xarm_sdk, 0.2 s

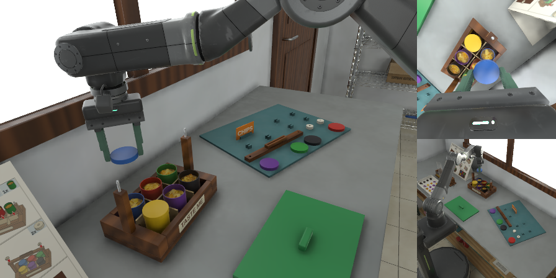R 757 238 215, 0 0 -100, 65 76 0, 59. Base. Camera 299 574 526, 50 -72 -48, -84 -54 -5
arm.set_servo_cartesian([757.1, 238.2, 214.9, 180.0, -0.1, 139.8])
arm.set_gripper_position(453)
base.move(0.0, 0.0, 0.0)

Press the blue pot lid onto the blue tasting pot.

arm.set_servo_cartesian([756.3, 243.3, 181.7, 180.1, -0.1, 139.8])
arm.set_gripper_position(376)
